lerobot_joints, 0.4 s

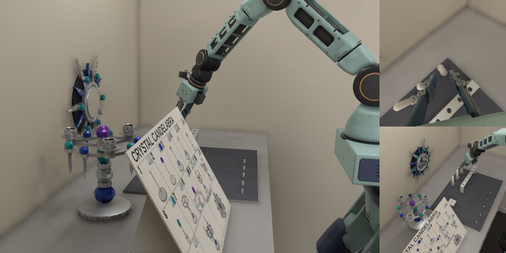R joints 18 44 -16 91 33 19 -28, 633 -328 911, 44 -23 -87, -46 -89 0, 40. Torso joints 353. Base. Camera 338 1184 1268, 15 -96 -23, -99 -16 2
{"j1.pos": 17.8, "j2.pos": 43.7, "j3.pos": -15.9, "j4.pos": 90.7, "j5.pos": 33.4, "j6.pos": 19.4, "j7.pos": -27.9, "grip.pos": 29, "t1.pos": 353.2, "forward.pos": 0.0, "left.pos": 0.0, "turn_left.pos": 0.0}

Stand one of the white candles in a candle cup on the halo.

{"j1.pos": 18.7, "j2.pos": 49.9, "j3.pos": -15.4, "j4.pos": 83.9, "j5.pos": 33.7, "j6.pos": 19.8, "j7.pos": -26.9, "grip.pos": 29, "t1.pos": 353.2, "forward.pos": 0.0, "left.pos": 0.1, "turn_left.pos": 0.0}
